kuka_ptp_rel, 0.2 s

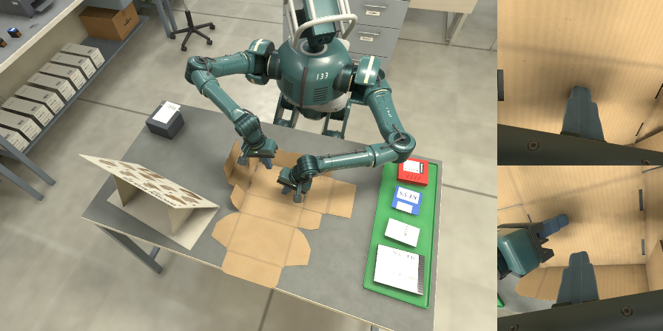R joints 119 25 -110 90 -54 69 -125, 470 -29 123, -2 30 -95, 3 -95 -30, 0. L joints 89 30 -90 91 98 -71 62, 494 40 15, 2 -35 -94, 3 -94 35, 0. Torso joints 257. Base. Camera 1046 216 1059, -49 -28 -83, -37 93 -9

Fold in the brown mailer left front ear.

R: PTP_REL {A1 -3.43, A2 0.08, A3 -2.65, A4 2.16, A5 -3.25, A6 -5.11, A7 0.46}
R: GRIP(0.5)
L: PTP_REL {A1 0.09, A2 0.04, A3 0.06, A4 0.03, A5 0.08, A6 -0.08, A7 0.00}
SET_torso({t1 -1.0})
